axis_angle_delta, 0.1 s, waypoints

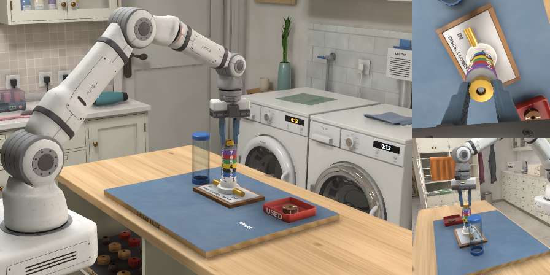R 700 -1 195, 0 0 -100, 88 -48 0, 28. Camera -637 -1317 683, 66 70 -25, 73 -69 1

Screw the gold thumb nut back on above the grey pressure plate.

position: 0.0 0.0 -0.2; rotation: 0.00 0.00 -1.00 23.3; gripper: 3.8
